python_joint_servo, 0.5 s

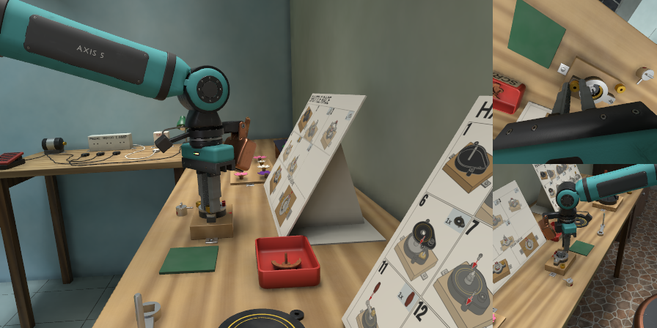R joints -37 3 107 0 71 -19, 545 365 65, -1 0 -100, -83 56 0, 18. Camera 776 -276 284, -23 95 -20, 97 22 -5
arm.servo_j([-0.645, 0.047, 1.864, 0.001, 1.233, -0.335])
arm.gripper.move(0.018)

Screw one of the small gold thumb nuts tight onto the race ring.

arm.servo_j([-0.647, 0.045, 1.867, -0.005, 1.230, 0.895])
arm.gripper.move(0.000)
